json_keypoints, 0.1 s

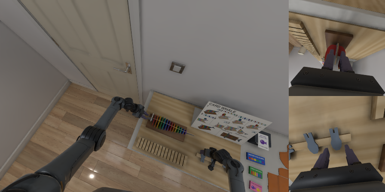R 213 -471 53, 0 0 -100, 24 97 0, 50. L 425 23 134, -16 -61 -77, 97 -25 -1, 22. Base. Camera 218 8 1040, 39 5 -92, 13 -99 0
{"right": {"points": [212.7, -471.2, 173.1, 204.3, -505.4, 53.1, 220.9, -437.3, 53.0]}, "left": {"points": [444.8, 97.1, 226.1, 445.5, 18.1, 133.4, 404.7, 28.6, 133.7]}, "base": [0.0, 0.0, 0.000]}

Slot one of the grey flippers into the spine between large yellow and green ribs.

{"right": {"points": [212.4, -470.1, 160.1, 204.3, -504.4, 40.1, 220.7, -436.3, 40.0]}, "left": {"points": [441.9, 86.7, 213.2, 442.8, 7.7, 120.4, 402.0, 18.2, 120.7]}, "base": [0.0, 0.1, 0.000]}
